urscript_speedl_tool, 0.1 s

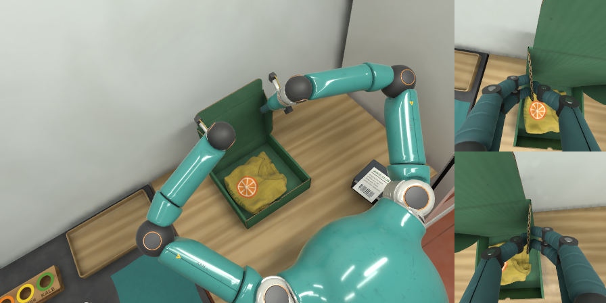R 10 901 755, -32 82 47, 86 5 50, 0, tips 0 -8 145, 12 7 146, -12 6 145. L -191 901 627, -31 82 49, 80 -5 59, 0, tips 0 8 145, 12 -8 146, -12 -5 146. Base. Camera 1189, -12 83 54, 99 15 0

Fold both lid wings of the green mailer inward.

speedl(in_tool([0.000, 0.029, -0.009, -0.03, -0.02, -0.26]), a=5) # right
rq_move(255) # right
set_thumb([0.000, -0.092, 0.065]) # right
set_index([0.000, 0.092, 0.053]) # right
set_middle([0.000, 0.051, 0.030]) # right
speedl(in_tool([0.002, -0.011, -0.004, 0.00, 0.00, 0.33]), a=5) # left
rq_move(254) # left
set_thumb([0.000, 0.106, 0.077]) # left
set_index([0.000, -0.084, 0.048]) # left
set_middle([0.000, -0.070, 0.031]) # left
set_base([0.000, 0.000, 0.00])
